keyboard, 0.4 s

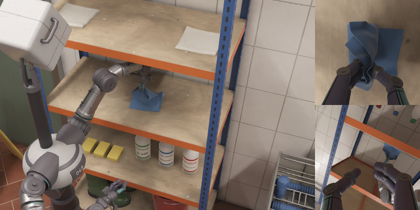R -132 1367 1066, 57 0 82, -72 48 50, 18, tips 0 -15 96, 8 14 96, -8 14 96. L -61 1285 1575, -7 99 10, 26 -8 96, 0, tips 0 6 97, 8 -2 98, -8 -2 98. Camera 2342, 0 66 75, 100 -1 0

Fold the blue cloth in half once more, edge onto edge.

R> x1 L> d2 f2 w9
